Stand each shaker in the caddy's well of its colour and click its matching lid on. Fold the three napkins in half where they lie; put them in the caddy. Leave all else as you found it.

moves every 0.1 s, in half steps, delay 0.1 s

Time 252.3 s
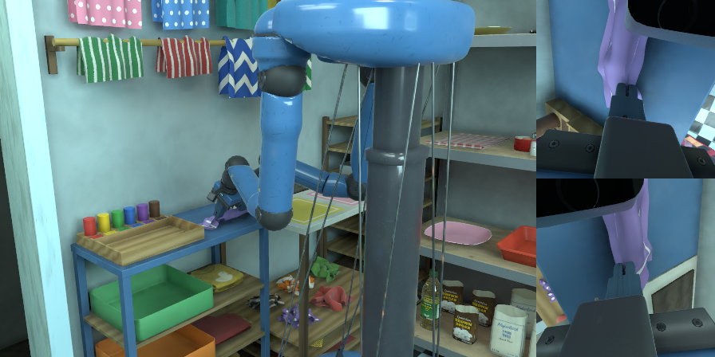C514 R475641692454583532440445558002e573607642 L456641672467584543561554442002e503606573

R519520482504500506500 L519520482506500507500
R516518483507500505500 L516516483506500507500
R515514487507500505500 L513514486507500505500
R510510491504500506500 L511512490
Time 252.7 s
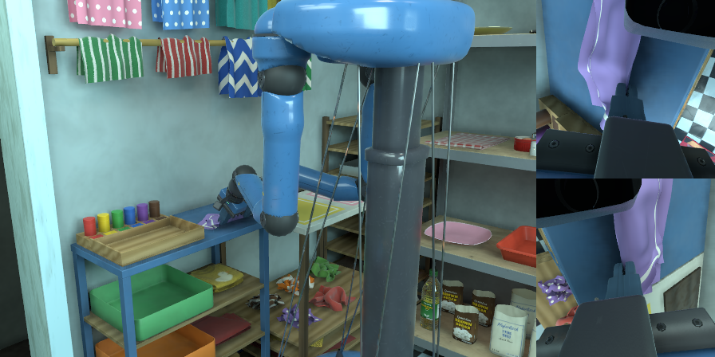C514 R479645688451580535442440555002e581607639 L460645668463580547558560445002e507607566

R507506494 L507506494501500503500
hold
hold
L500500500
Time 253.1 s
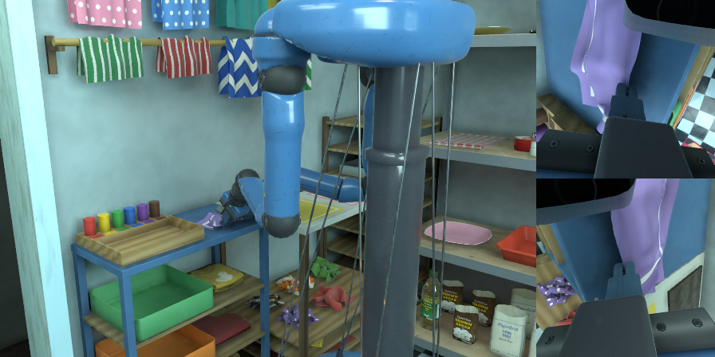C514 R480646687449578536443438555002e585607637 L461646667462579548557561446002e508607562

hold
hold
hold
hold
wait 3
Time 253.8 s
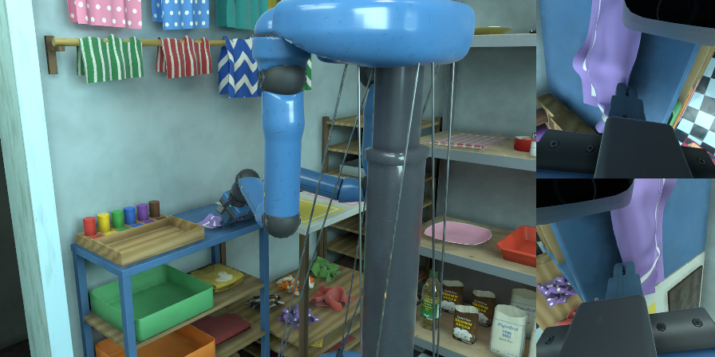C514 R480647687449578536443438555002e585607638 L461646667462579548557561446002e508607562

hold
hold
hold
hold
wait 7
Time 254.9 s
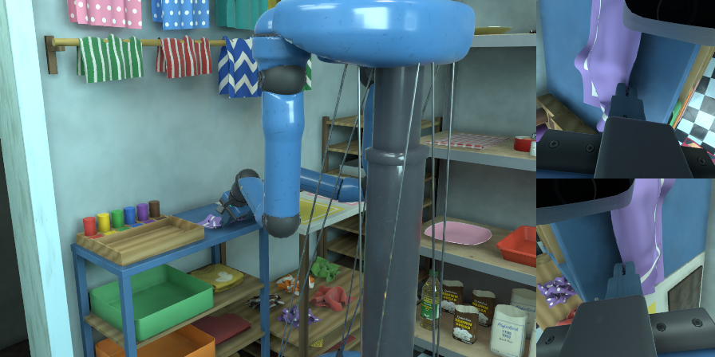C514 R480647687449578536443438555002e585607638 L461646667462579548557561446002e508607562

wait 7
R501498498502500501500
R503498497 L503498497502500501500
R504496495502500501500 L507494494503500503500
R508492492503500503500 L508492492505500504500
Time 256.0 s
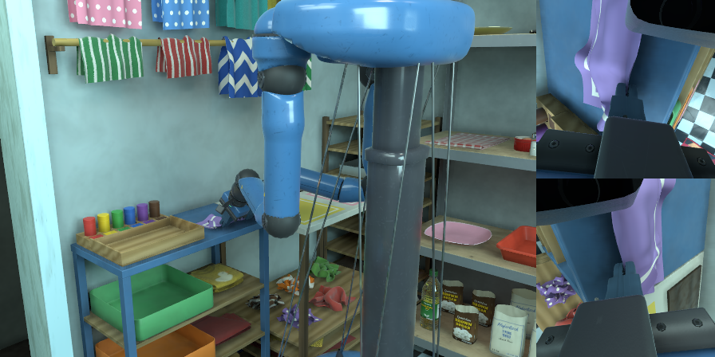C514 R481646687449578536443438554002e585607637 L462646667462579548557561446002e508607562

R510490491505500504500 L508492491505500504500
R511490490507500505500 L511492490506500507500
R511494490507500505500 L513494490506500507500
R511498490504500506500 L511500490505500504500
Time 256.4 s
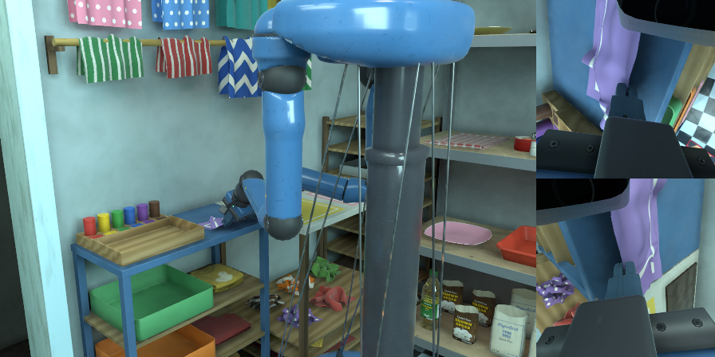C514 R483645685447575539445435552002e589607636 L464644665458575551555566448002e509607558

R511504490504498506500 L511504490505502504500
R511506490 L511506490505502504500
R510506491503500503500 L510506491503500503500
R508506492 L508506492503500503500
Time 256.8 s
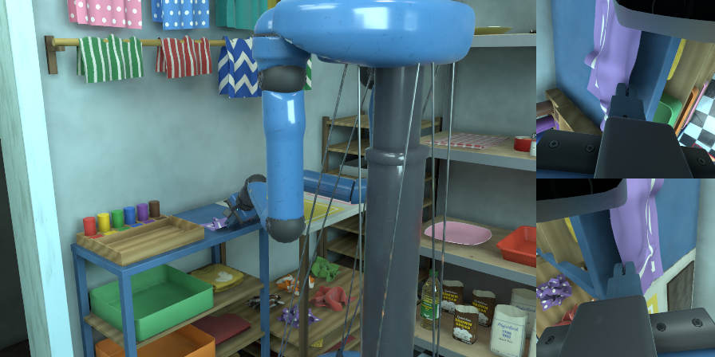C514 R485645682444572541447431550002e594607635 L466645662456572554552569450002e510607553

R505506493504500502500 L505504493
R504504495 L503502497
hold
L500500500
